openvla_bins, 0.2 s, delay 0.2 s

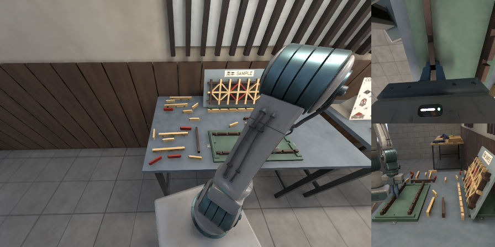R 380 150 670, 0 69 73, -3 -73 69, 11. Base. Camera 622, 0 -69 -73

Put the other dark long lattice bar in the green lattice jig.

128 128 128 128 128 128 57 128 128 128
